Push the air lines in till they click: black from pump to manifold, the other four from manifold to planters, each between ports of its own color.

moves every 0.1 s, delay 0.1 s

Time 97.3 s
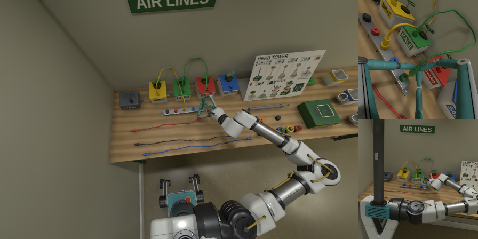C569 R537692356454543578579479558008t500484666i506505665m495505666e642647248

hold
hold
hold
hold
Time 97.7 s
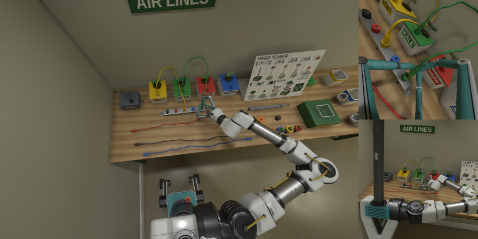C569 R536695356454543578579479558008t500484666i506505665m495505666e641647249

hold
hold
R498500500
R497501501
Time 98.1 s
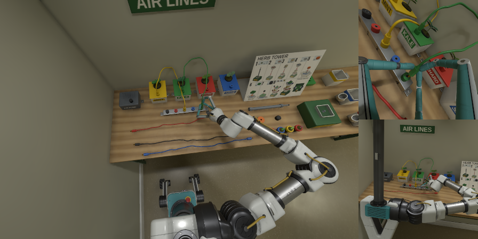C569 R536695356454543578579479558008t500484666i506505665m495505666e641647249

R497502501
R497503500
R498504499
R499504499
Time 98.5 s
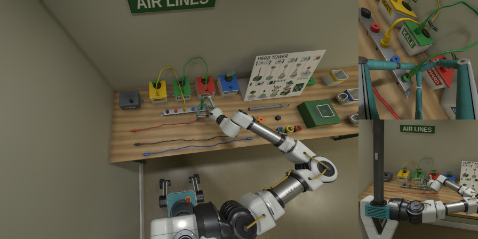C569 R536696357454543578579479558008t500484666i506505665m495505666e641648250

R500503499
R500502498500500501500
R501501497499501502500
R502501496498502504500
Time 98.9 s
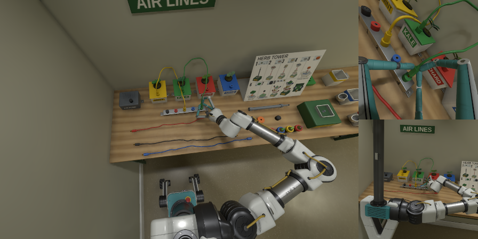C569 R536698357454543578579480558008t500484666i506505665m495505666e641648250

R503501495498502504500
R504501495498502504500t500507497i496496497m505494497
Rt500508496i494495496m506493496
R501501497499501502500t500509495i493494495m507492495
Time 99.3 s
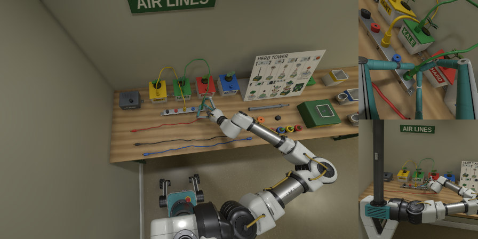C569 R537698356454542578581484556008t500484666i507505665m495506666e642649249

Ri492494495
hold
hold
hold
